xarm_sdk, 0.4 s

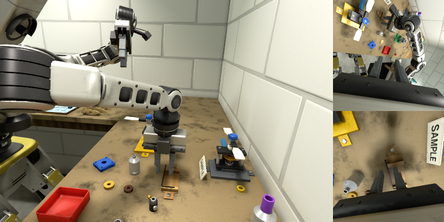R 531 -81 875, 0 0 -100, 100 -6 0, 26. L 374 96 1161, 12 -70 -71, 12 -70 71, 32. Base. Camera 553 -536 1210, -5 94 -33, 100 6 3
right.set_servo_cartesian([530.6, -80.8, 874.6, 180.0, -0.2, 86.3])
right.set_gripper_position(204)
left.set_servo_cartesian([373.9, 96.0, 1160.9, 135.1, 0.0, 9.9])
left.set_gripper_position(244)
base.move(0.0, 0.0, 0.0)

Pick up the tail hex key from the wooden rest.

right.set_servo_cartesian([530.6, -80.8, 867.1, 179.9, -0.2, 86.3])
left.set_servo_cartesian([373.9, 96.0, 1161.2, 135.2, 0.1, 9.9])
